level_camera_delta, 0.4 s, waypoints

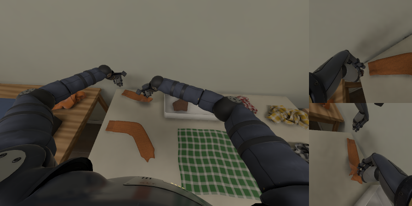R -49 538 475, 0 100 0, -52 0 85, 0, tips 17 49 121, 23 59 126, 4 51 123, -13 51 122, -27 52 110. L -265 547 606, 0 100 0, -3 0 -100, 0, tips 12 -40 122, 24 -53 127, 1 -55 127, -13 -54 122, -28 -55 110. Base. Head 12 52. Camera 1470, 0 79 62, 100 0 0

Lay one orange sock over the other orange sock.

R500500500500500501500t504527484i497477490m501495497r500501500l499501500 L510520509500516500527t501513502i499486501m501489499r500488500l500488500 B500500500 E499500
